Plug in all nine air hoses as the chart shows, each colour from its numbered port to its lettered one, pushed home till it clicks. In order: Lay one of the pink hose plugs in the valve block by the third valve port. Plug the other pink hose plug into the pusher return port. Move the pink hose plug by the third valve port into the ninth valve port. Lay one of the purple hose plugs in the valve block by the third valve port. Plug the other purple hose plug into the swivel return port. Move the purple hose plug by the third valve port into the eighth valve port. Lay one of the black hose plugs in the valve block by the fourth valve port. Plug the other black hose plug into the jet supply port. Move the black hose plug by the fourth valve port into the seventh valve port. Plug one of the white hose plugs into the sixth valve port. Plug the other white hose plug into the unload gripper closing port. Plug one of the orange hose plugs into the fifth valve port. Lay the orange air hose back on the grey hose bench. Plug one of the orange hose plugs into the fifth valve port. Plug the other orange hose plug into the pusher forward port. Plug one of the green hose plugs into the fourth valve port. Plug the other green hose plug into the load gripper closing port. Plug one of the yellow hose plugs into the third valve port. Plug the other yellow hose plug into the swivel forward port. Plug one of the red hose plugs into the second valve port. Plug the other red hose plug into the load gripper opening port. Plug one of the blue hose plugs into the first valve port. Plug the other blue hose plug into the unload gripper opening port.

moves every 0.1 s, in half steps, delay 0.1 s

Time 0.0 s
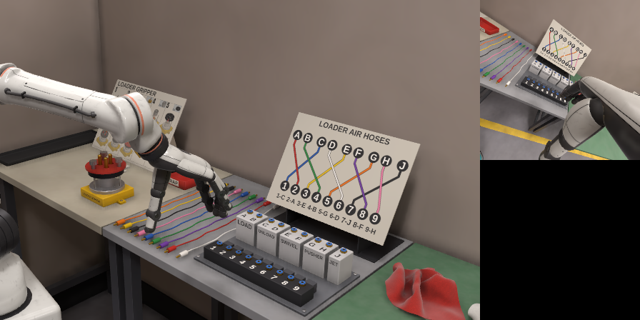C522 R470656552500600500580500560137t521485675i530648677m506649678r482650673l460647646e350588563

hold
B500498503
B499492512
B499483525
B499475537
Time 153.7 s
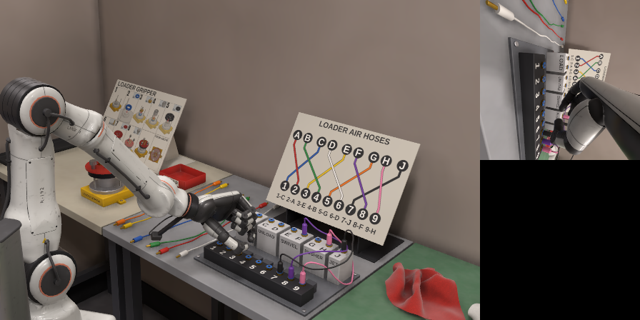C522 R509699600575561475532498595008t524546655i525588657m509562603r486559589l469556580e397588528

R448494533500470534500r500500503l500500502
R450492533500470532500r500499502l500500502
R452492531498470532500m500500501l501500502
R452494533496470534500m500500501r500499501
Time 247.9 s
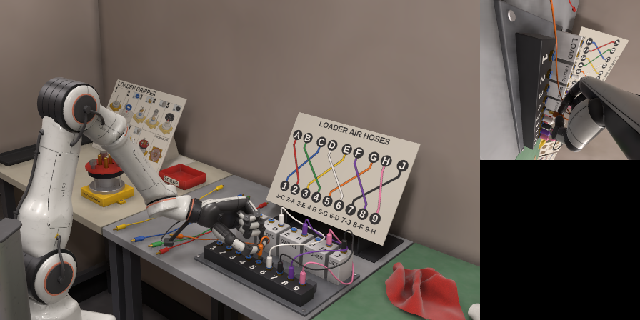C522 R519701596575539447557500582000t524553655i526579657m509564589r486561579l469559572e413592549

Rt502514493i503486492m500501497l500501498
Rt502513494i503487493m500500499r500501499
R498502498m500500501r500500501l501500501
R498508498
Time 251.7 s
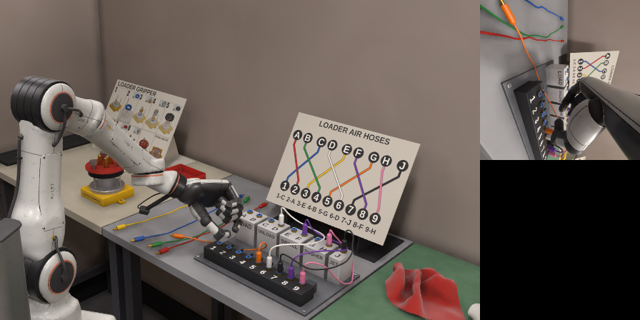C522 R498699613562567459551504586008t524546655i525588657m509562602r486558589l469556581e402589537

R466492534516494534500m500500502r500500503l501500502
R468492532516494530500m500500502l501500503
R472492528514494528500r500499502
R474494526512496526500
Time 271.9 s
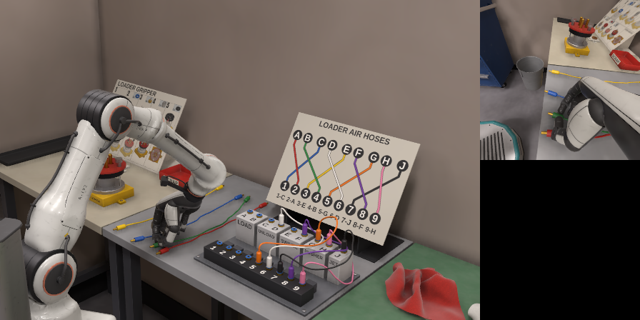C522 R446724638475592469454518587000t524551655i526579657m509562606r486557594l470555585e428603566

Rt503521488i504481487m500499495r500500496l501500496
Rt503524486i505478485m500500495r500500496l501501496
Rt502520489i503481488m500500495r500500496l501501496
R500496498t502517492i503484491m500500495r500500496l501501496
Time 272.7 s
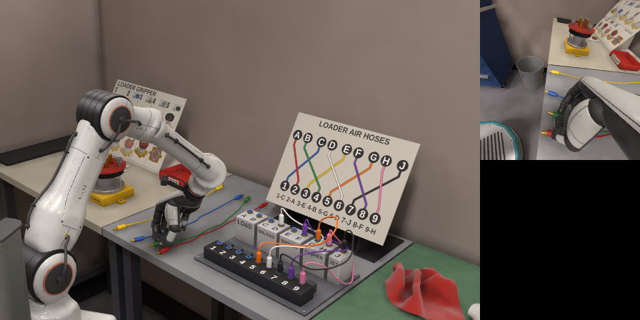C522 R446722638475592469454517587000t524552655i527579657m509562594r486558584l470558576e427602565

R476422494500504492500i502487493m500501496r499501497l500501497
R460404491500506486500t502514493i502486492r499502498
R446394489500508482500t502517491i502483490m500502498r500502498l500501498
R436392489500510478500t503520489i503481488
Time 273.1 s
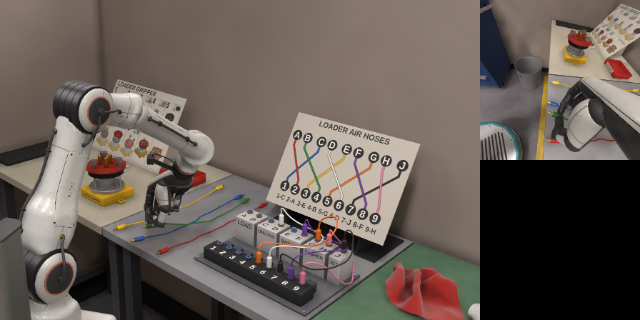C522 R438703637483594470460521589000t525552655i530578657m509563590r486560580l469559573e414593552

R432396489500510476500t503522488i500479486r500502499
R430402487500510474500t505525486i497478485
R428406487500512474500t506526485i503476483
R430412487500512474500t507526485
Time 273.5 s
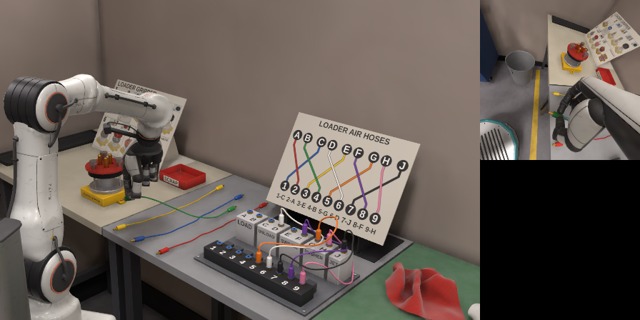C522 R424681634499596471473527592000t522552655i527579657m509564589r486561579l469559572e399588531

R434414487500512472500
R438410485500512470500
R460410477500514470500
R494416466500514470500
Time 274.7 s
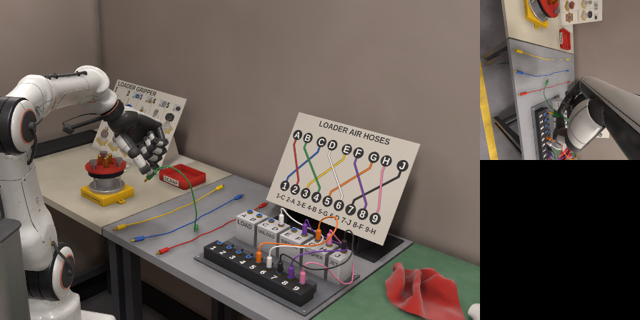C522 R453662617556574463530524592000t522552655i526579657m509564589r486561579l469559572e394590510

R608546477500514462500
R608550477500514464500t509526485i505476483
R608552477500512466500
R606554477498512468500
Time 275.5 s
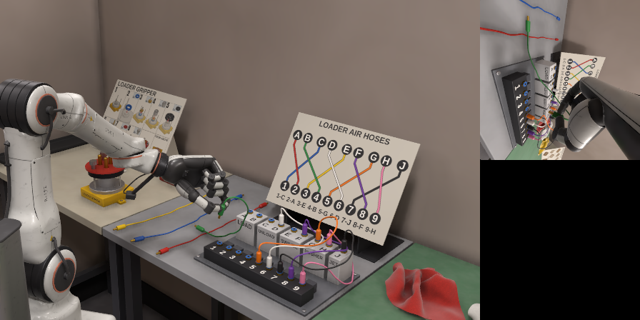C522 R499683607573545449555504583000t523552655i527578657m509564589r486561579l469559572e400588535

R566574475500504484500
R550570479498502490500
R536562482
R524552486
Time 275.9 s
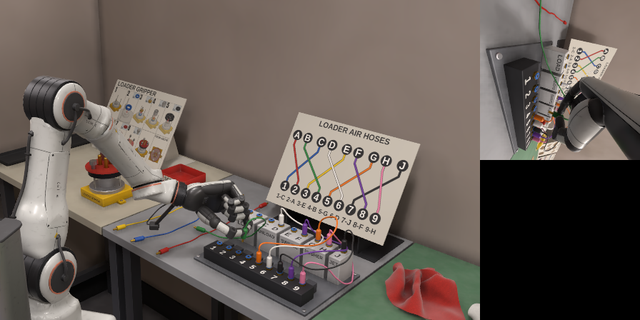C522 R510696604575540447557500582000t523552655i527578657m509564589r486561579l469559572e409591548

R512534490
Rt508525486i505477484
Rt508523487i504479486
Rt507519490i503483489m500500498r499501498l500501499
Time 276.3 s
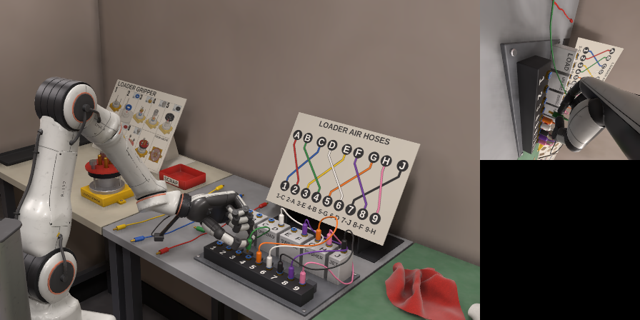C522 R512701603576539448557500582000t525552655i526578657m509564589r486561579l469559572e411592551

Rt505515492i503487492m500501497
Rt504512494i501489493m500500499
R502500498i499488493
R502502498
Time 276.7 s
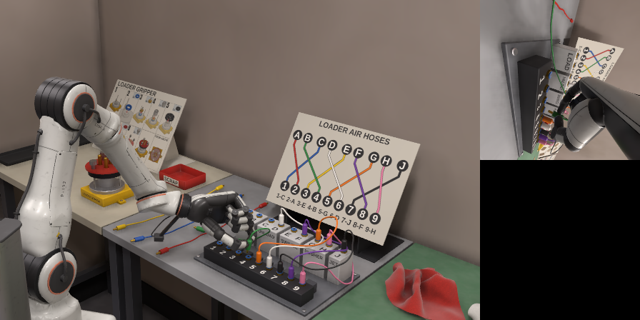C522 R512701603576539448557500582000t526552655i526578657m509564587r485562578l468560571e411592551

Ri502489494m500500501r500500501l501499501
hold
hold
R500500498
R500504494
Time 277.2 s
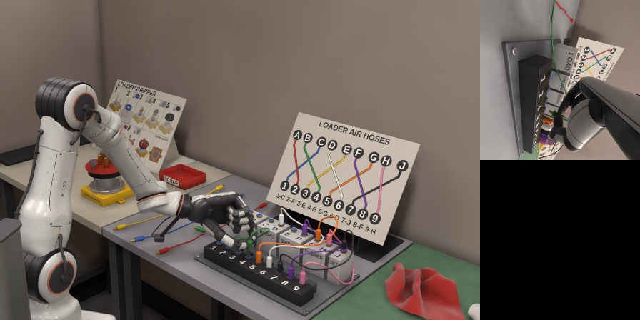C522 R512701603576539448557500582000t526552655i526578657m509564588r486562579l469559572e412592552

R500506492
R500508494
R500510498
R500510502
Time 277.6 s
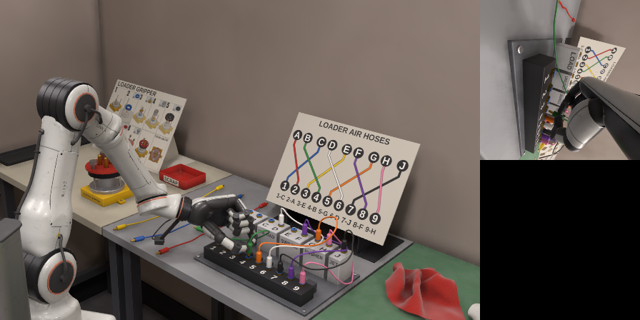C522 R512703602576539447557500582000t526552655i526578657m509564588r486562579l469559572e412593553

R498506502
R496504502
R496502504496500502500
R496502506492500506500t502515492i503486492m500500501
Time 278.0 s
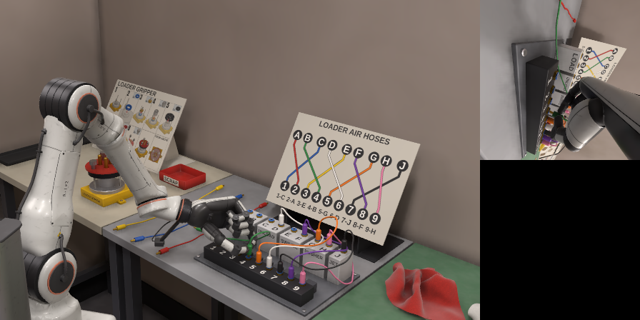C522 R512704603575539447557501582000t526552655i526578657m509564588r486562579l469559572e413593554

R498502504492500506500t502518491i503484490
R498502500t503520489i504482488
Rt504523487i505479486
Rt504525486i505477485
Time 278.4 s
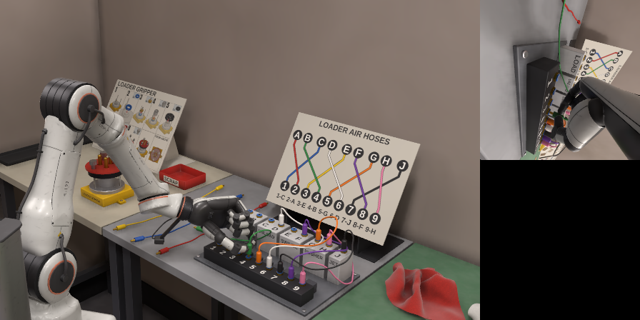C522 R512704603574539446557506582000t526552655i526579657m509564589r486562579l469559572e413593554

Rt504526485i505476484
R498502498
R498504496i505476483
R496508496
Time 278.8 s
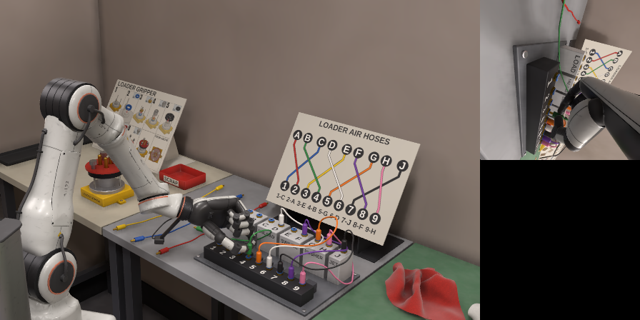C522 R512704603574539446557505582000t526553655i526579657m509564589r486562579l469559572e413593554

R496512494
R496516494
R496516494
R496518494
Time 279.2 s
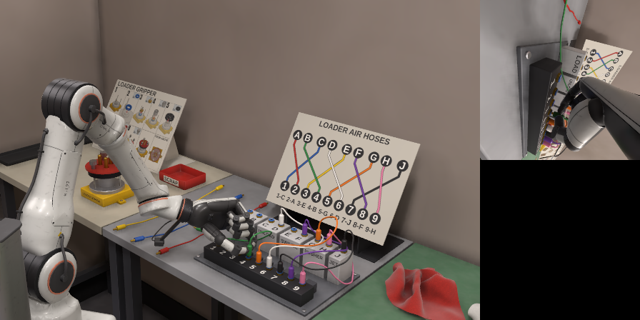C522 R512706603575539446557505582000t525553655i526579657m509564589r486562579l469559572e414594555

R496520492498500502500
R496522492t504525485i505475483
R496524492
hold
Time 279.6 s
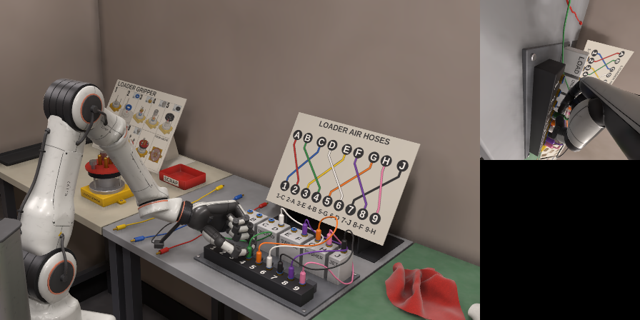C522 R512708603575539446557505582000t523553654i526579657m509564589r486562579l469559572e414594557

hold
R498506496t505522487i505477485
R500500498t502510495i502489494
R500498498t500499500i500500501
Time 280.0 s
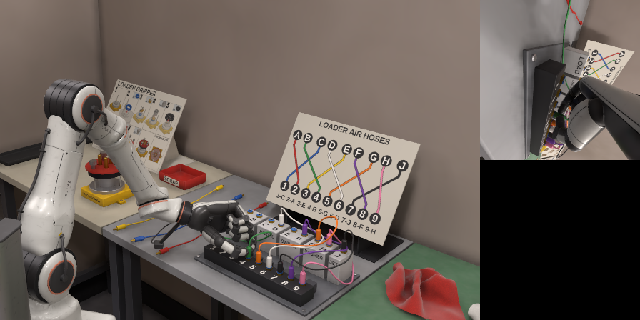C522 R511708603574539446557506582000t522553655i526579658m509564589r486562579l469559572e414594556

R498494500i500501500
R486476508504496498500t500498500i500502500
R470458520512490498500t500498499i500502499
R458452537524486504500t500497499i500504499
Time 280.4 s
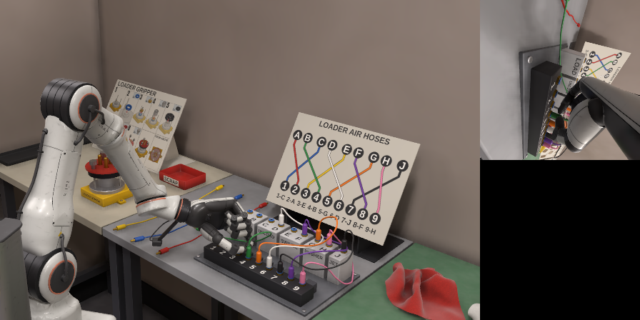C522 R508703606577540450554502584001t523551655i526581658m509564589r486562579l469559572e411592552

R457462547532484510500t501495500i499507499m500498507r500497506l501498505
R461476553538484518500m500497510r500498505l500498504
R463486558540486523500i499503500m500498511r500497509l501497508
R467490558540488527500t501499500m499500508r500500506l501499504
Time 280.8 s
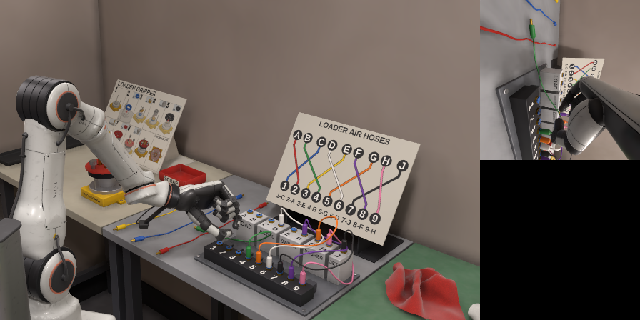C522 R499698619575560472545484588008t523546654i525588657m509561599r486559585l469557577e404589541

R471492554540488531500m499500503r500500505
R471494554538490534500m500500503r500500503l501500502
R473494552536494536500m500500503r500500503
R475494554532494538500r500500502l500500502
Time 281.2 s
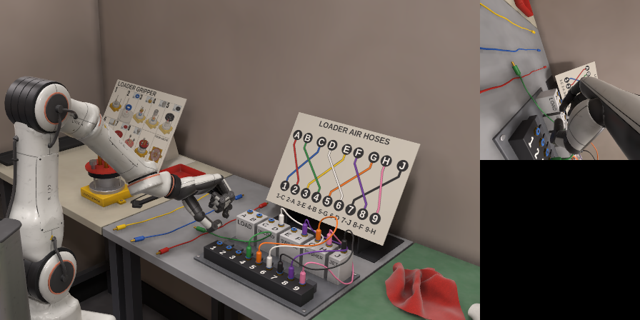C522 R492699632560580496545471585008t524546654i525588657m509561604r486558591l470556581e402588536

R475494554531494540500r500499502l500500503
R475498554527498542500
R475500556521498544500
R475506560517498546500
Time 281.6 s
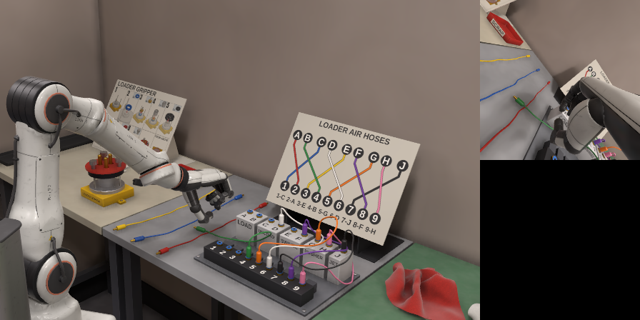C522 R485699645533594514552470580008t524546654i525589657m509561605r486557593l469556584e404589538

R475514560513500544500
R481520550508502538500
R486526536502502532500
R488528530498502528500
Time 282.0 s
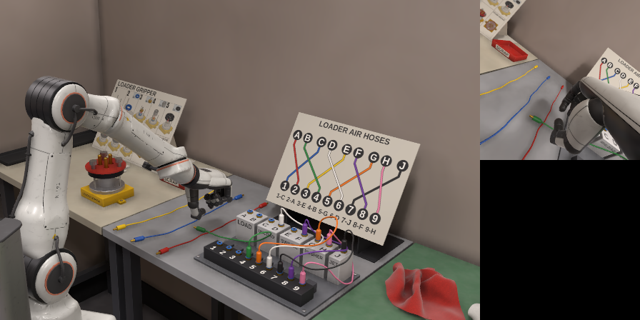C522 R480706656505598519559482578008t524546654i525589657m509561605r486557593l469556584e411591546

R492540524494504526500
R496558518494506526500
R500562512494504520500
R500550506494502512500
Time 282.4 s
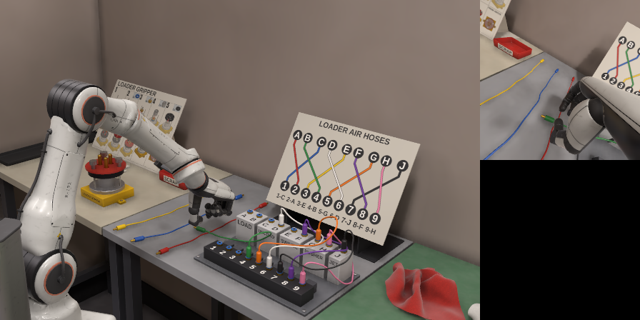C522 R478718660487598514563497577008t524546654i525589657m509561605r486557593l469556584e419595556

R498528502
hold
hold
hold
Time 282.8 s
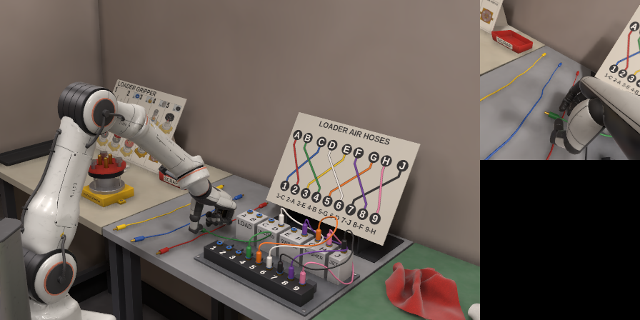C522 R478721661485598513564500577008t524546654i525589657m509561605r486557593l469556584e420597559

hold
R498500498
R498504500
R496506502502502502500
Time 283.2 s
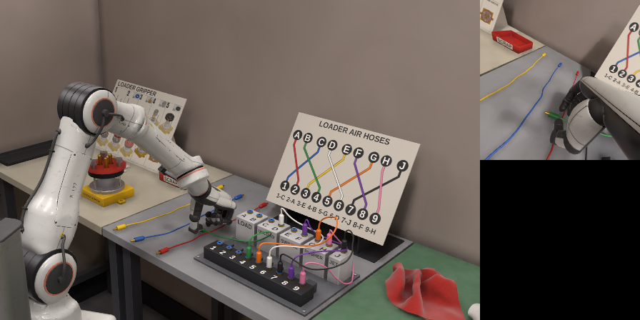C522 R477722661485598513564500577008t524546654i525589657m509561605r486557593l469556584e420597559

R496506504
R496508504500502502500
R496508502
R496506500
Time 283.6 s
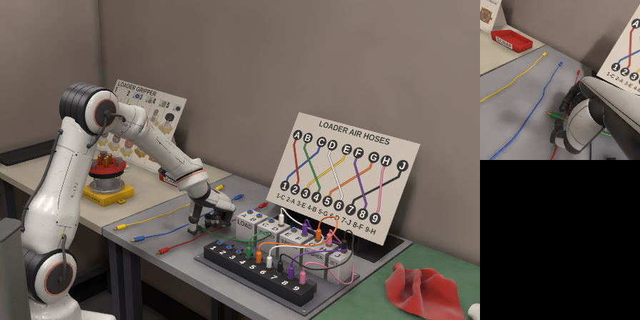C522 R477724662484598513565500576008t524546654i525589657m509561605r486557593l469556584e421598560

R498506500502500500500
R500506498
R500508498
R500506498i500499500
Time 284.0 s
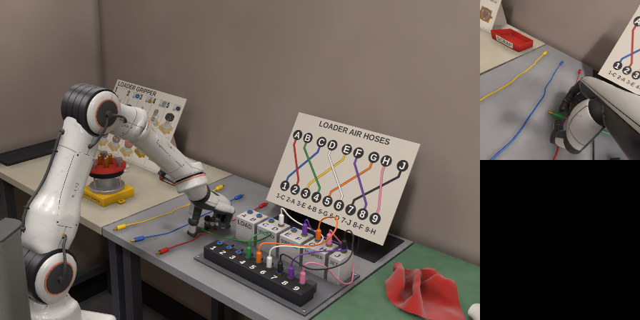C522 R476725662484598514565500576008t524546654i525588656m509561605r486557593l469556584e422598561

R500498498
R498498498
hold
hold
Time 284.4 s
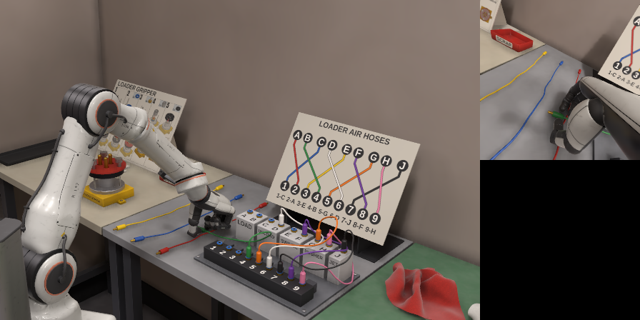C522 R476725662484598514565500576008t524546654i525588657m509561605r486557593l469556584e422598561

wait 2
Rt500502500i500498500
R500498498t500504500i501495500
Rt500504500
Rt500504500i501495500
Ri500495500
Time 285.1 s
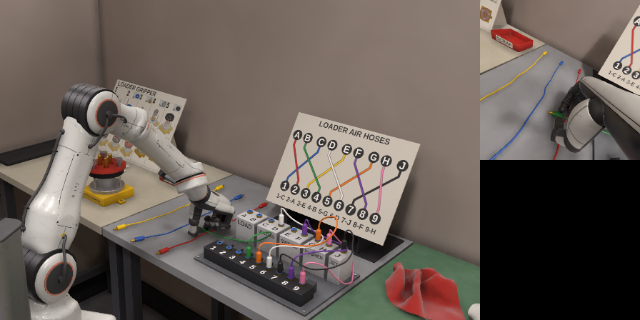C522 R476725662484598514565500576001t524550654i526583657m509561605r486557593l469556584e422598561

Rt500498500i500495500
Rt501506497i501493496m500500499r500500499l501500499
R498498498t502517491i503485490m500500496r500500496l501500496
Rt504526486i505479485m500500495
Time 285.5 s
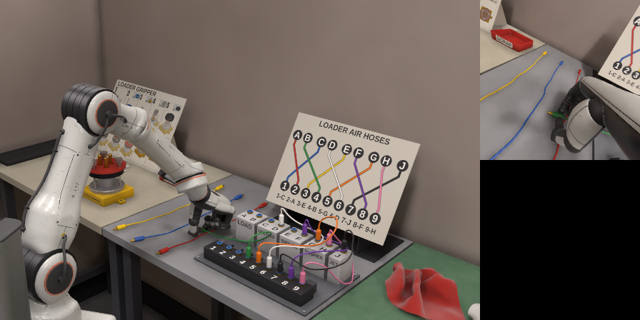C522 R476725662484598514565500576000t525551654i526579655m509561603r486557592l470556583e422598561

Rt503524487i504480487m500500495r500500496l501501496
Rt503524487i504479487m500500495r500500496l501501497
R500496498i504478488m500500496r500501496l501501497
R500492498m500500496r500501496l500501497
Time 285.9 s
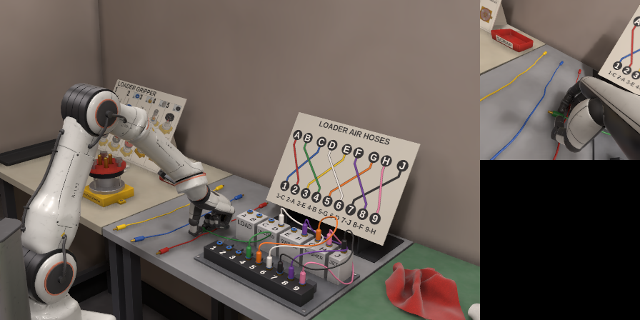C522 R476725662484598514565500576000t525552653i527579655m509562597r486557587l470557578e421598561

R502472496504502498500i503478487m500500496r500501496l500501497
R504448494506502494500m500500496r500501496l500501497
R506422498510498486500m500501496r500501496l500501497
R506408504512494476500
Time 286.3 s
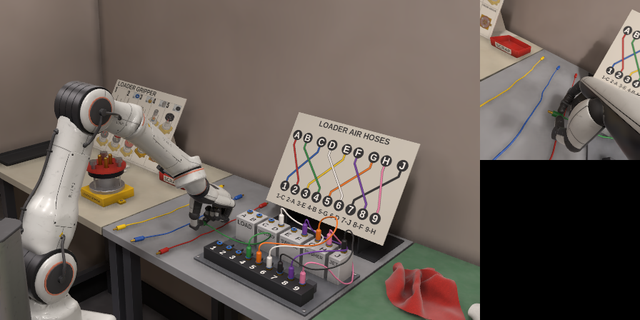C522 R478714662489598519565493576000t524552654i527579656m509562592r486559582l469559574e417594555

R508404512512494466500m500502498r499502498l500501498
R512402520511494460500
R512418520508494464500
R512430520504496468500
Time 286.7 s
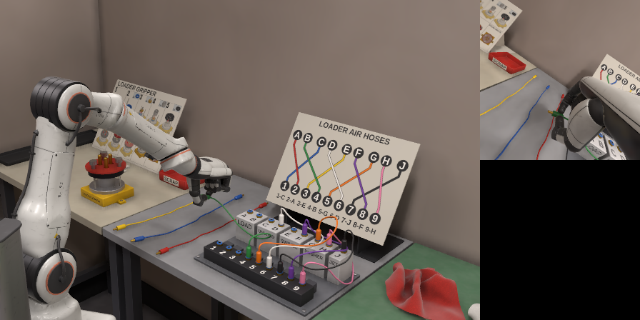C522 R482694666515595526556470577000t524552654i527579656m509564590r486560580l469560572e409591546

R512436518502498468500
R520426512500500464500
R528420502499504460500
R536422488495508460500
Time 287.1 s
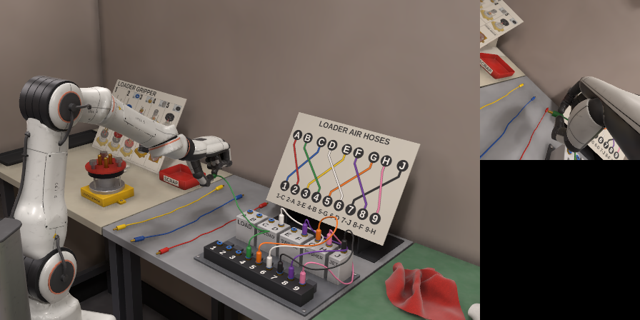C522 R488678668540588526546456577000t524552654i527579656m509564590r486560580l469560572e405589543

R538426476491512460500
R542434463487514460500
R543444457486516464500
R547448453482522468500
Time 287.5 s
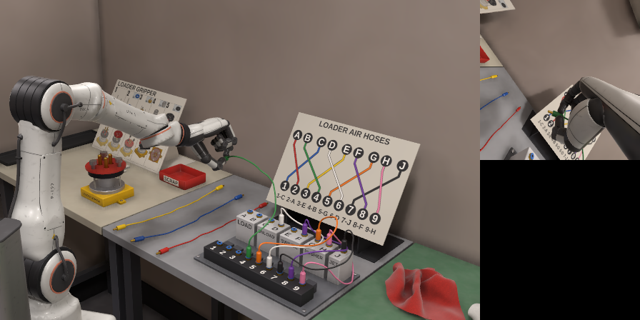C522 R498663661565575514540450577000t524552654i527579656m509564590r486560580l469560572e403589539

R549452449478524470500
R553460447476526474500
R559472447474528478500
R559504455468530484500
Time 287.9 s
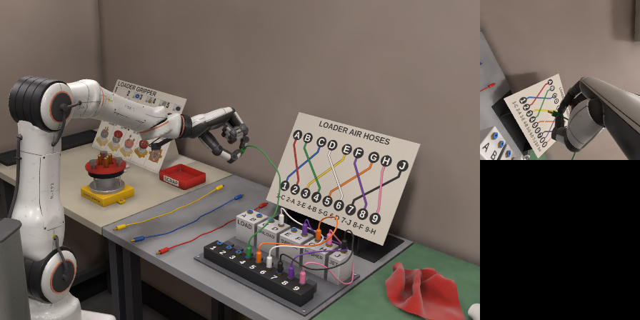C522 R510653648578561489546455577000t524552654i527579656m509564590r486560580l469560572e403589540

R554538467462528490500
R540572489458524495500
R524592508456520497500
R512598516460514501500
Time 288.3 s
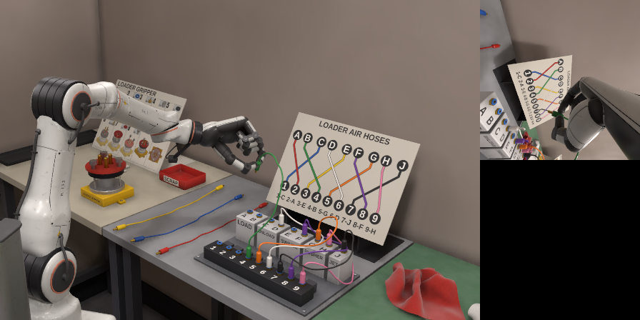C522 R519666643575550458559477577000t524552654i527579656m509564590r486560580l469560572e411594558

R510596516464512502500
R508588510470510502500
R504576508478506502500
R502560502486502502500
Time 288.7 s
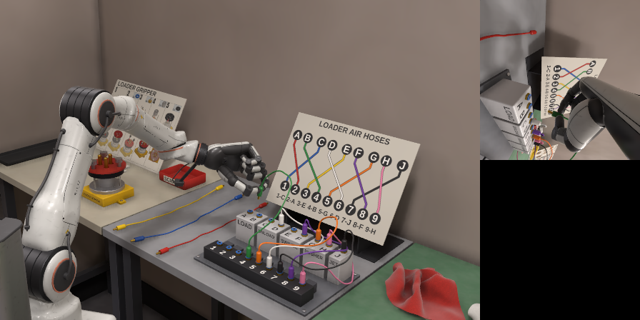C522 R521685645570540441566496575000t524552654i527579656m509564590r486560580l469560572e418604575

R500542500492500502500t504524487i504478485m500500499r500501499
R500520498
R500506500
hold
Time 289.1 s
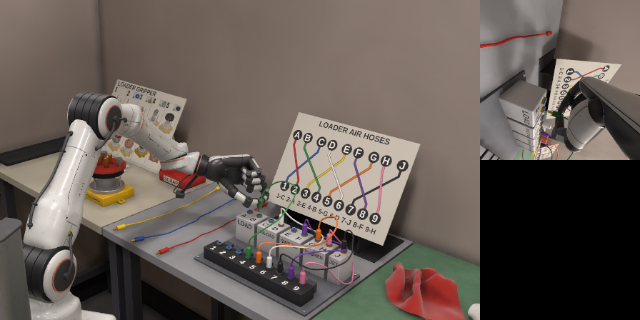C522 R521691645570538439566500575000t524552654i526579656m509564589r486561579l469560572e419607578

hold
hold
hold
R500500496
R502504496
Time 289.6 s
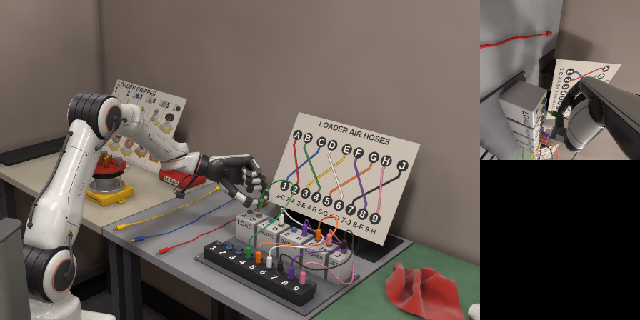C522 R521691645570539440566500576000t524552654i526579656m509564589r486561579l469560572e419607578

R502506498
R500508500
R498508500
R498508498
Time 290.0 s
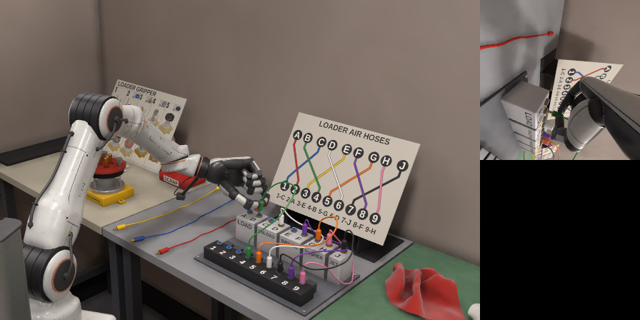C522 R521693645570539440566500575000t524552654i526579656m509564589r486561579l469560572e420608579

R496506498
R494504498502500500500
R494502500506500496500
R492502500510500492500
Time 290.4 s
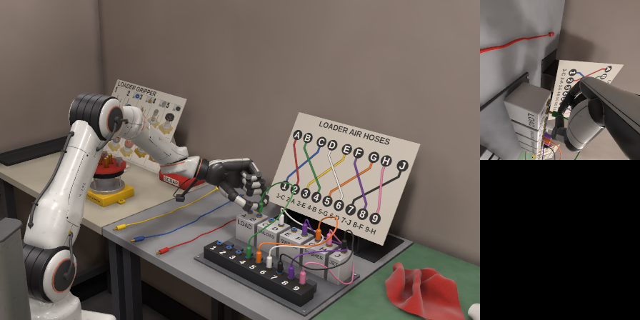C522 R521694645570539440566497575000t524553654i526579656m509564589r486561579l469560572e420608579

R494502500508500494500
hold
hold
hold
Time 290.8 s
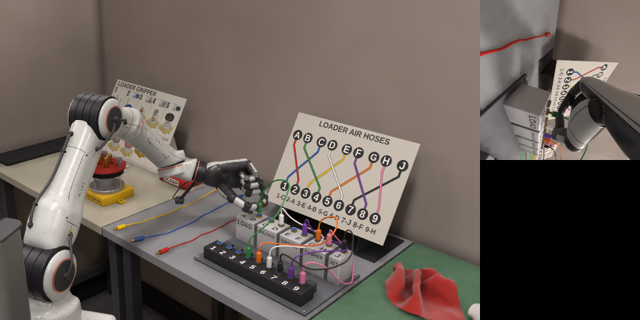C522 R520694645571539442565493575000t524553654i526579656m509564589r486561579l469560572e419608579

hold
hold
hold
hold
hold
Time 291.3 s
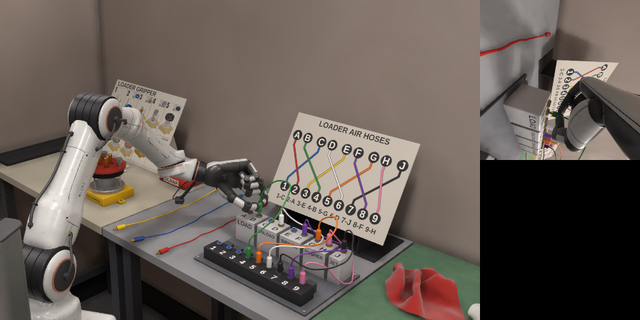C522 R520694646571539442565493575000t524553654i526579656m509564589r486561579l469560572e419608579

R498504498
R498506496
R498510496
R498514496
R498516496
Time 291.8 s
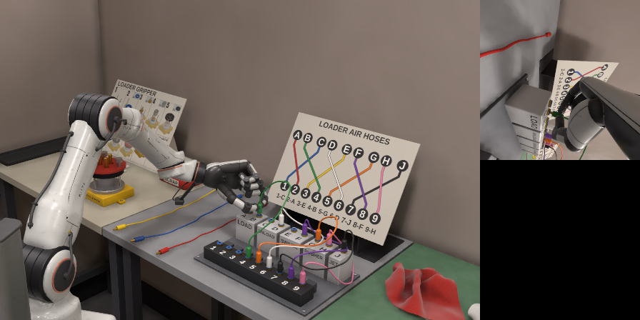C522 R520695645571539442565492575000t524553654i526579656m509564589r486561579l469560572e420608579

R498518496500500500500
R498520494
R498522494
R498526494
